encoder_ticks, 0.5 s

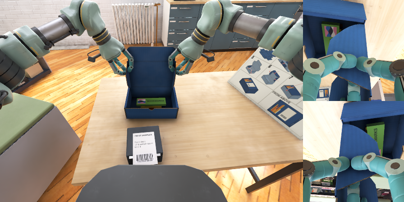R joints 105 28 -97 71 -89 88 54, 621 -103 962, 10 41 -91, -78 59 18, 8, tips 0 -15 142, 10 -1 140, -9 5 141. L joints 98 29 -84 71 -103 97 53, 620 108 962, 10 -40 -91, 78 60 -18, 5, tips 0 12 142, 10 2 141, -9 -4 142. Torso joints 243. Base. Head 0 44. Camera 109 0 1282, 71 0 -70, 0 -100 0
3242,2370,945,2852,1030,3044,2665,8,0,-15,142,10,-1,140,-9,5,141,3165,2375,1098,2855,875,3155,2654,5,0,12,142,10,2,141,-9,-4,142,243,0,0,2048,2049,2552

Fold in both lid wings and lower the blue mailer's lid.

3246,2365,941,2868,1015,3031,2729,0,0,-8,140,0,-1,137,-1,0,137,3166,2372,1097,2876,856,3144,2725,0,0,5,140,-4,2,136,3,2,135,243,0,0,2048,2047,2551
